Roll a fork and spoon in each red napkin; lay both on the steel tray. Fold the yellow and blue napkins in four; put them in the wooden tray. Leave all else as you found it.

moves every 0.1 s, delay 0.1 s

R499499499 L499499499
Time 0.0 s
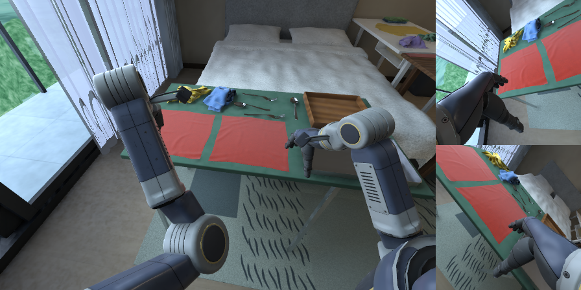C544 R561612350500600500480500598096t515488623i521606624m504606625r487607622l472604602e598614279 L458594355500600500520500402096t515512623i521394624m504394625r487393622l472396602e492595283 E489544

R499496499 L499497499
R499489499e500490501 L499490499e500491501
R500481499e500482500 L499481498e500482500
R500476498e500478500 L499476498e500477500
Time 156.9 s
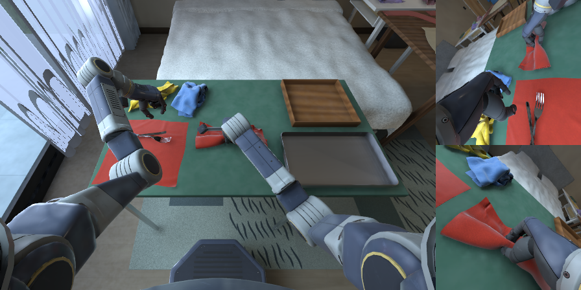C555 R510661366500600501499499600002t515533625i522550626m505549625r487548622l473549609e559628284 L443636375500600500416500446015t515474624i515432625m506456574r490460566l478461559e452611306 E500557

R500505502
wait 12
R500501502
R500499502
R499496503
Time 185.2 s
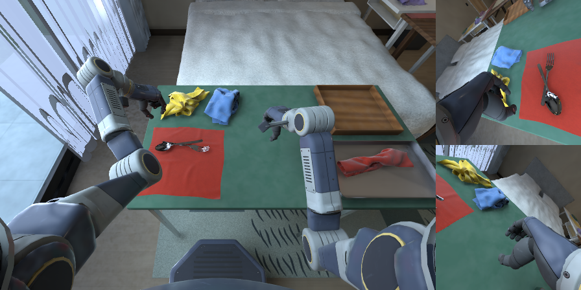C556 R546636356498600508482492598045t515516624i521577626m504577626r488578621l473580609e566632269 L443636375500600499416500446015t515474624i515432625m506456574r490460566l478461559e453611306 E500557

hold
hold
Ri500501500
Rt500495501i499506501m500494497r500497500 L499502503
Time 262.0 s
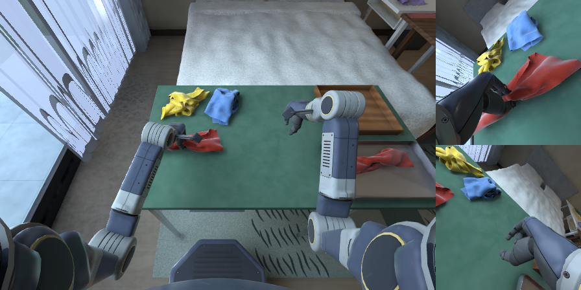C555 R561631357500600500484500599015t515526625i515568625m507544574r490540566l479539560e569629277 L465659357500600501495501400001t516464626i523448626m504449625r487452622l472451609e439633265 E500557

hold
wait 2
L500500502499500500500
L501498502
L501496502499500500500
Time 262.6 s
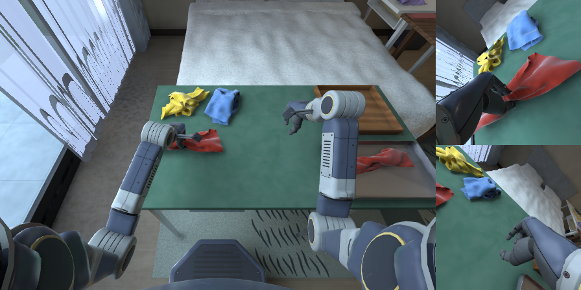C555 R561631357500600500484500599015t515526625i515568625m507544574r490540566l479539560e569629277 L465659357500600500495500400001t516465626i523449626m504449625r487452622l472451609e439632266 E500557

L501493502498500500500
L501491502
L500491502498501500500
L500492502
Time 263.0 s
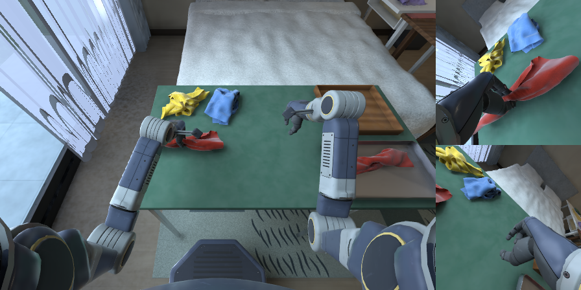C555 R561631357500600500484500599015t515526625i515568625m507544574r490540566l479539560e569629277 L465654357500600497495497400001t516465626i523449626m504449625r487452622l472451609e438632269 E500557

L501492503498500500500
L501491503498500500500
L500491502498500500500
L500492502498500500500
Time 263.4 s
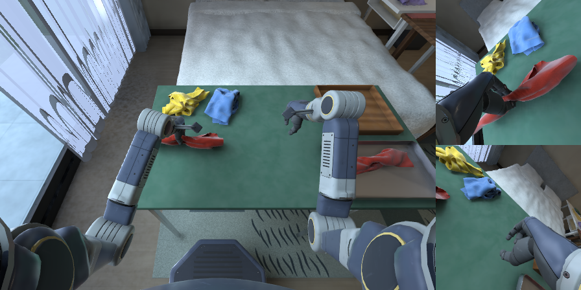C555 R561631357500600500484500599015t515526625i515568625m507544574r490540566l479539560e569629277 L465650357500600495495495400000t516465626i523449626m504450625r487452622l472451609e437631272 E500557

L501492502498501500500
L500494502
L500496503499500500500
L500499502
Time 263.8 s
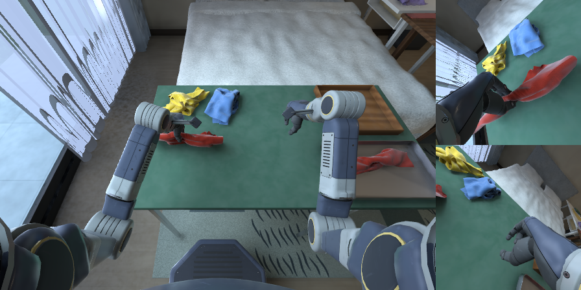C555 R561631357500600500484500599015t515526625i515568625m507544574r490540566l479539560e569629277 L465646357500600493494493400000t516465626i523449626m504450625r487452622l472451609e436630275 E500557

hold
hold
hold
hold
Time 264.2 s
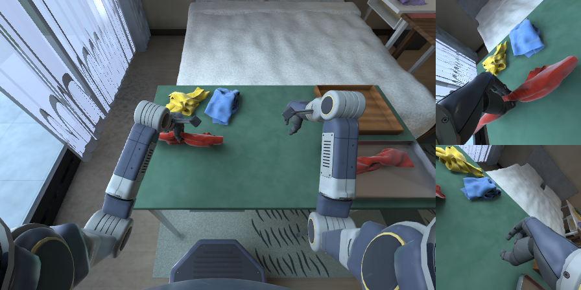C555 R561631357500600500484500599015t515526625i515568625m507544574r490540566l479539560e569629277 L465646357500600493494493400000t516465626i523449626m504450625r487452622l472451609e436629275 E500557

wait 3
L502500502498500500500
L504498501497500500500
L506496500496499500500
L507495498494499501500
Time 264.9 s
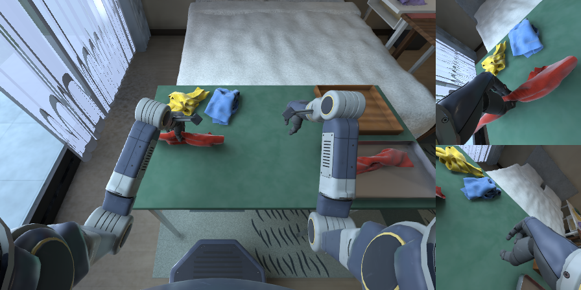C555 R561631357500600500484500599015t515526625i515568625m507544574r490540566l479539560e569629277 L467645356500599489495489401000t515465626i523449626m504450625r487452622l472451609e435628278 E500557

L508494497493499501500
L510493497492499500500
L510492498492498500500
L510492497492498501500
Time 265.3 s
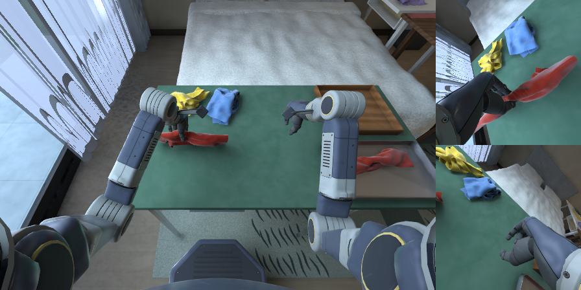C555 R561631357500600500484500599015t515526625i515568625m507544574r490540566l479539560e569629277 L471641354500598478497478402000t515465626i523449626m504450625r487452622l472451609e436625285 E500557

L510492497492498501500
L510492497492499500500
L509493498492499500500
L507494499493499500500
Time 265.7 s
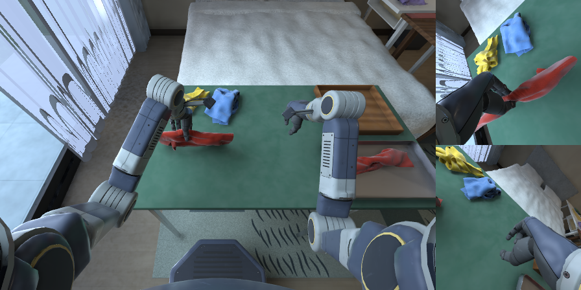C555 R561631357500600500484500599015t515526625i515568625m507544574r490540566l479539560e569629277 L475637351500594467500467406000t515465626i523449626m504450625r487452622l472451609e438621292 E500557

L506496500495499500500
L504498500497499500500
L502499501
hold
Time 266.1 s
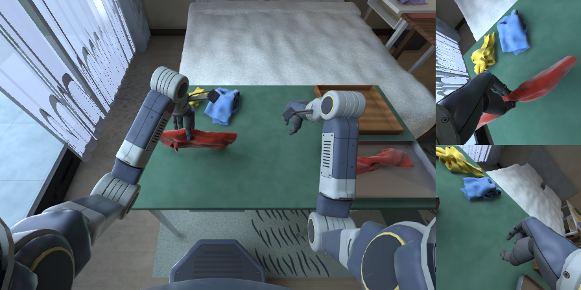C555 R561631357500600500484500599015t515526625i515568625m507544574r490540566l479539560e569629277 L476635350501593463501463407000t515465626i523449626m504450625r487452622l472451609e439620295 E500557

hold
L501502502
hold
hold
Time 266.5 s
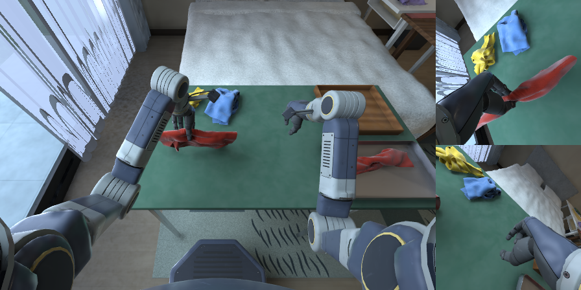C555 R561631357500600500484500599015t515526625i515568625m507544574r490540566l479539560e569629277 L477635350501593463501463407000t515465626i523449626m504450625r487452622l472451609e439620295 E500557

hold
hold
hold
hold
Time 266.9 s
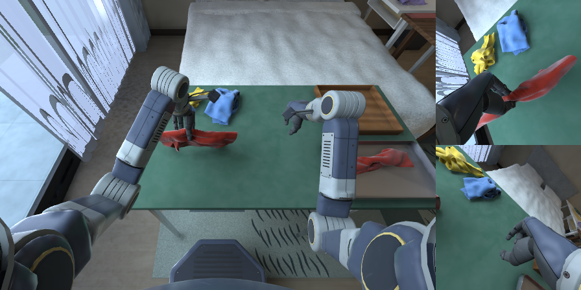C555 R561631357500600500484500599015t515526625i515568625m507544574r490540566l479539560e569629277 L477635350501593463501463407000t515465626i523449626m504450625r487452622l472451609e439620295 E500557

hold
hold
B499496500
B498489500
B497480500
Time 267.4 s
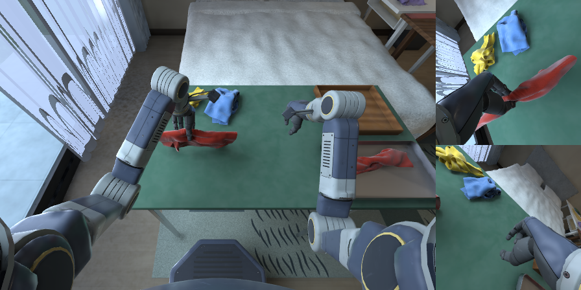C556 R562631357500600500484500599015t515526625i515568625m507544574r490540566l479539560e570629276 L477635350501593463501463407000t515465626i523449626m504450625r487452622l472451609e440620295 E500557

B496471500
L504501502 B494462500
B492454500
B491448500
